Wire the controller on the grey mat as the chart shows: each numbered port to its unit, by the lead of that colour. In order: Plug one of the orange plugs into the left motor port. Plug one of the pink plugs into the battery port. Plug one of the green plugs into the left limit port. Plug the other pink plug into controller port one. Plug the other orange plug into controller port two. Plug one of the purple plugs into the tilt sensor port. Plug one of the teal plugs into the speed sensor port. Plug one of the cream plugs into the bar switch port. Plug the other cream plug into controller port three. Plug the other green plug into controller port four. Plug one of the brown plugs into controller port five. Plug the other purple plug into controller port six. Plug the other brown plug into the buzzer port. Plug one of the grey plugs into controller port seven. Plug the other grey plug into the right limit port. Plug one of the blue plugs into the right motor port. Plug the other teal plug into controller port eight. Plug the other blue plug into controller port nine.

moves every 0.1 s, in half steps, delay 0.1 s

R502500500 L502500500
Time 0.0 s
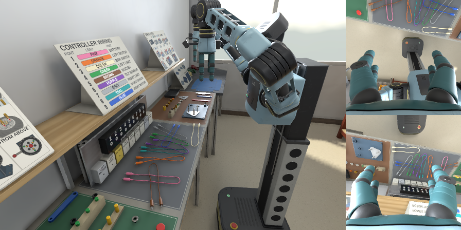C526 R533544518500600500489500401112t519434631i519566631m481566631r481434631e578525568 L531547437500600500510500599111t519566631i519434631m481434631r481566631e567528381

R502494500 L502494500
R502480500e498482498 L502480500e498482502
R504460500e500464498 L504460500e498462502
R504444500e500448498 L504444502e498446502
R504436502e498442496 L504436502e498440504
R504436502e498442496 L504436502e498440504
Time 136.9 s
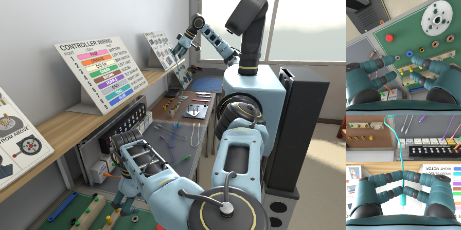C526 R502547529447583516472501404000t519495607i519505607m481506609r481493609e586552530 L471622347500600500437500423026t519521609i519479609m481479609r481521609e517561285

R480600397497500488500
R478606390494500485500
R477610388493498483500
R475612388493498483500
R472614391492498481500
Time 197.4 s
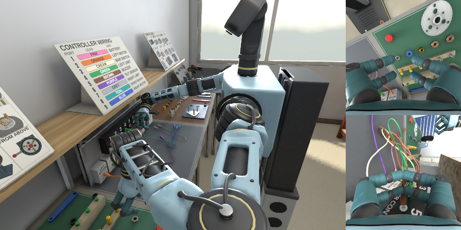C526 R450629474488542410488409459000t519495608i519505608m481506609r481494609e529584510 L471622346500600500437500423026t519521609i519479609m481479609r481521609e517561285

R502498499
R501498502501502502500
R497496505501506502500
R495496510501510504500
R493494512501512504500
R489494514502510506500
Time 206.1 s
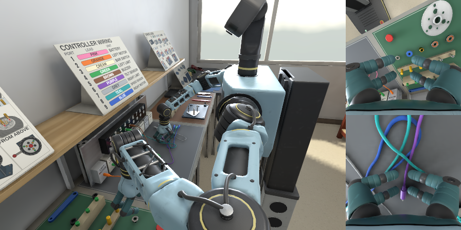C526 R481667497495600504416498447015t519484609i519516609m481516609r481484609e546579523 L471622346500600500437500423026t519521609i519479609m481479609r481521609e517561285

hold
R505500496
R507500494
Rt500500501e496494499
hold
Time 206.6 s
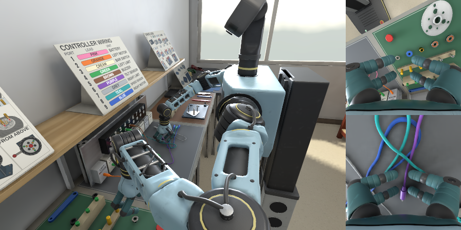C526 R481667496495600504415498447016t519484609i519516609m481516609r481483609e546579523 L471622346500600500437500423026t519521609i519479609m481479609r481521609e517561285

hold
hold
hold
Rt500505500i500495500m500495500r500505500
hold
Rt500505500i500495500r500505500
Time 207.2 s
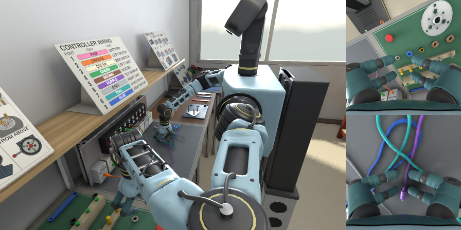C526 R481667496495600504416498447014t519485609i519516609m481516609r481484609e546578523 L471622346500600500437500423026t519521609i519479609m481479609r481521609e517561285

Rt500505500i500495500m500495500r500505500
Rt500505500i500495500m500495500r500505500
Rt500505500i500495500m500495500r500501500
Rt500505500i500495500m500501500r500499500
Rt500505500i500495500
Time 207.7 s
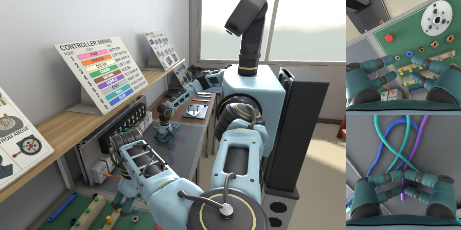C526 R481667496495600504415498447000t519493609i519509609m481509609r481490610e546578523 L471622346500600500437500423026t519521609i519479609m481479609r481521609e517561285

Rt500505500i500494500
Rt500503497i500495496m500495497r500505497
Rt500504496i500493495m500493497r500507497
Ri500493494m500493497r500507496
Ri500494496m500496499r500503498
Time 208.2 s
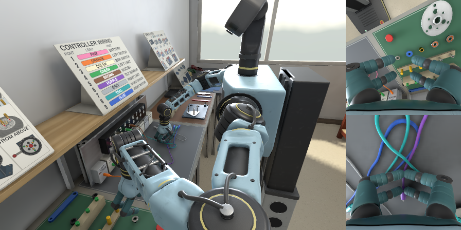C526 R481666496495600504415498447000t519495610i519508610m481508608r481492608e546578523 L471622346500600500437500423026t519521609i519479609m481479609r481521609e517561285

Rm500496498r500504498
Ri500493495m500495497
Rt500505496r500505497
R502494499i500492494m500494496r500506496
R502480499i500491494m500493496
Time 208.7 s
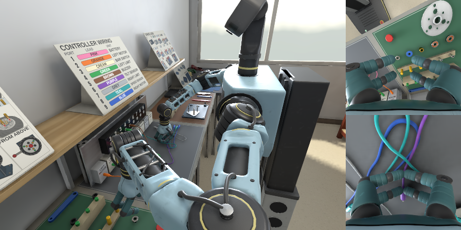C526 R481666496495600504416498447000t519495610i519508610m481507608r481492608e546578523 L471622346500600501437500423026t519521609i519479609m481479609r481521609e517561285

R502456499500498500500t500506495i500491493m500493495r500507495
R502426499i500490493m500492495
R501406498498490499500
R500402492490476501500t500507494i500489491m500491493r500509493
R497408484476462505500
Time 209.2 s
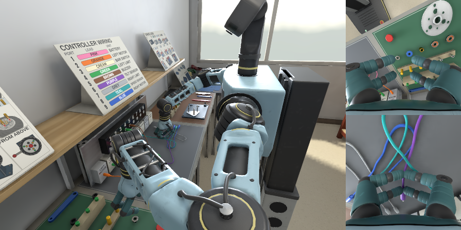C526 R481657496495600504416498445000t519495610i519508610m481507609r481492608e548574525 L471622346500600500437500423026t519521609i519479609m481479609r481521609e517561285

R495420476454452514500t500508493i500488490m500490492r500510492
R493432471436450523500
R490440465422450533500i500487490m500489491r500511491
R485448463416452541500t500509493i500487489r500512491
R478452463412456549500i500486489m500489491
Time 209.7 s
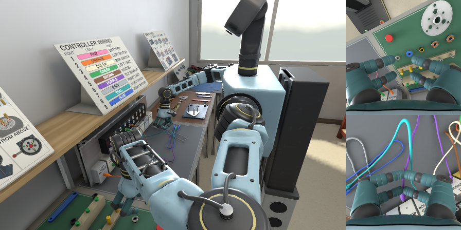C526 R480641490489595472437471428000t519495609i519507609m481506608r481492609e557570529 L471622346500600501437500423026t519521609i519479609m481479609r481521609e517561285

R471458465414462555500t500509492i500486488m500488490r500513489
R464464471418468555500e497544488
R458470477430476552500t500510491i500485487m500487489r500514488e476550482
R447476484448482543500
R436482494465488531500i500484486m500486488r500514487
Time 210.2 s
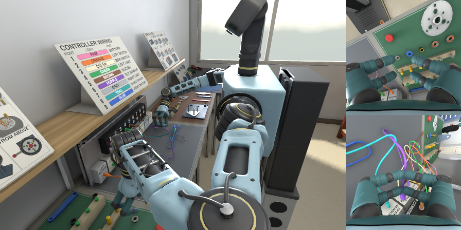C526 R474632482477559422474419447000t519496609i519507609m481506608r481492609e560576528 L471622347500600500437500423026t519521609i519479609m481479609r481521609e517561285

R422488504480494518500
R419492514t500510492i500485487m500487489r500513488
R429496515r500514488
R450498513500500500500t500510491i500484486m500486488r500515487
R473498506
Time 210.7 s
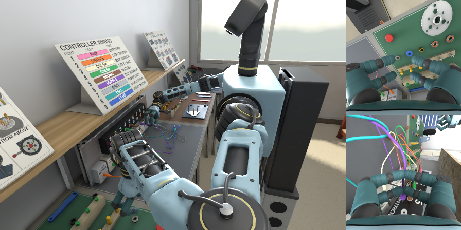C526 R459630483475542413489409460000t519496609i519507609m481506608r481492609e546584521 L470622347500600500437500423026t519521609i519479609m481479609r481521609e517561285

Rt500510492i500485487m500487489r500514488
Rt500507495i500489492m500491493r500510493
Rt500505496i500492494m500494495r500507495
hold
hold
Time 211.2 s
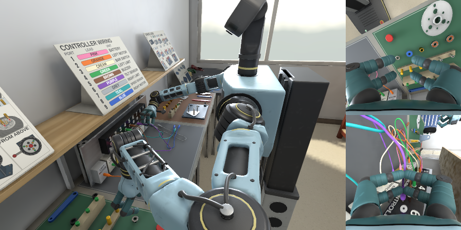C526 R456630483475542413489409459000t519495609i519507610m481507608r481492609e542584519 L471622346500600500437500423026t519521609i519479609m481479609r481521609e517561285

hold
R501498502
R500496506
R498494509501502502500
R497492511
R497492511
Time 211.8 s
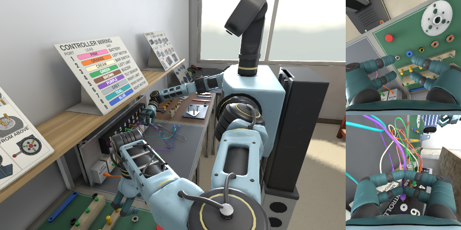C526 R455629484475542413489409459000t519495609i519507610m481507609r481492609e542584519 L471622346500600500437500423026t519521609i519479609m481479609r481521609e517561285

R495490512501502502500
R494494508
R490496503500502500500
R489500497
R489502497
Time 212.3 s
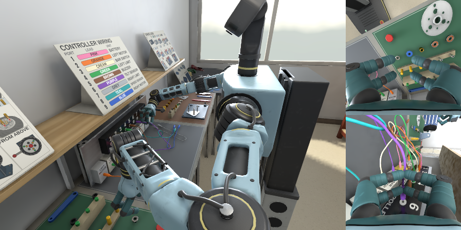C526 R454628486473542413489409459000t519495609i519507610m481507609r481492609e541583519 L471622346500600500437500423026t519521609i519479609m481479609r481521609e517561285

R491502498
R492502502
R491502505
R488502503t500507495i500490492m500492494r500509493
R487502504t500508494i500488491m500490492r500510492
